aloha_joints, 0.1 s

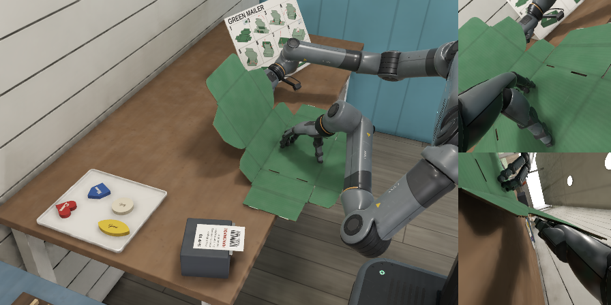R joints 43 42 -26 68 119 -59 -107, 710 -154 826, 56 47 -69, -18 88 45, 28, tips 58 103 74, 33 142 97, 6 153 101, -22 145 97. L joints 29 33 -57 127 10 -82 53, 471 -13 797, 8 -2 -100, -92 37 -8, 96, tips 17 13 122, 29 -106 123, 6 -106 124, -18 -107 121. Torso joints 544. Base. Camera 220 1181 1682, 31 -74 -60, -92 -39 1
[0.501, 0.581, -1.002, 2.212, 0.168, -1.440, 0.933, 1.00, 0.017, 0.013, 0.122, 0.029, -0.106, 0.123, 0.006, -0.106, 0.124, -0.018, -0.107, 0.121, 0.749, 0.733, -0.448, 1.180, 2.074, -1.027, -1.875, 0.29, 0.058, 0.103, 0.074, 0.033, 0.142, 0.097, 0.006, 0.153, 0.101, -0.022, 0.145, 0.097, 0.544, 0.000, 0.000, 0.000]

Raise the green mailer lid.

[0.531, 0.553, -0.951, 2.166, 0.321, -1.489, 0.901, 1.00, 0.017, 0.013, 0.122, 0.029, -0.106, 0.123, 0.006, -0.108, 0.124, -0.018, -0.107, 0.121, 0.744, 0.778, -0.474, 1.292, 2.072, -1.053, -1.759, 0.30, 0.058, 0.103, 0.074, 0.033, 0.143, 0.097, 0.006, 0.153, 0.101, -0.022, 0.145, 0.097, 0.543, 0.000, 0.000, 0.000]
